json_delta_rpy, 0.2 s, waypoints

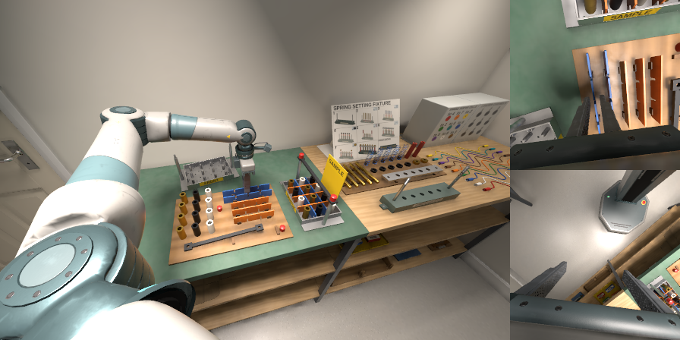R 444 -275 329, 0 0 -100, 0 100 0, 128. L 556 424 44, -1 0 -100, -64 -77 0, 22. Base. Head 37 39. Camera 124 52 603, 62 47 -63, 60 -80 0

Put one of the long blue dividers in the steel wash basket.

{"right": {"position": {"x": -0.1, "y": 0.1, "z": 0.1}, "rotation": {"roll": 0.0, "pitch": -0.1, "yaw": 0.0}}, "left": {"position": {"x": -0.1, "y": -0.2, "z": 0.2}, "rotation": {"roll": 0.3, "pitch": -0.3, "yaw": 0.0}, "grip": 0.01}}
